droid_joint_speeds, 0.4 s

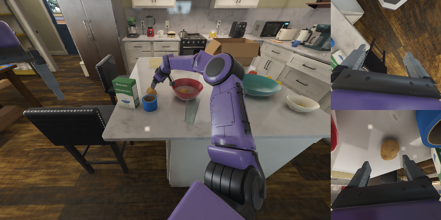R joints 144 40 1 65 141 47 144, 651 -557 109, 56 -8 -82, -4 99 -12, 78. L joints 153 -1 60 55 29 -139 103, 424 -12 359, 0 0 -100, 0 100 0, 94. Torso joints 680. Camera 108 -62 494, 53 -56 -64, -73 -69 0

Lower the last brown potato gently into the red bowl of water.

[-0.19, 0.02, 0.12, -0.13, 0.09, -0.03, 0.14, 0.17, 0.01, 0.00, 0.00, 0.01, 0.00, 0.01, 0.00, 0.00, 0.000]
